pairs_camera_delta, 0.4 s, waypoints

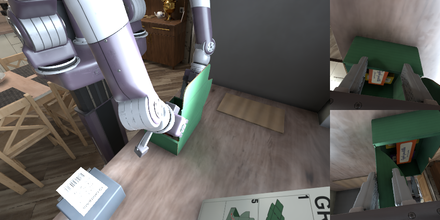R 37 49 473, 35 21 91, -85 -34 41, 28. L 110 -51 680, -23 92 30, 84 35 -41, 61. Base. Camera 497, -2 -75 -66

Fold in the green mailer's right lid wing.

R: position x=+16 y=-1 z=+6 rotation rx=+0.9 ry=+0.7 rz=-0.4 grip=-21 | L: position x=-3 y=+7 z=+4 rotation rx=+0.6 ry=-0.1 rz=-0.1 grip=+1 | base forward=+0 left=+0 turn_left=+0.0
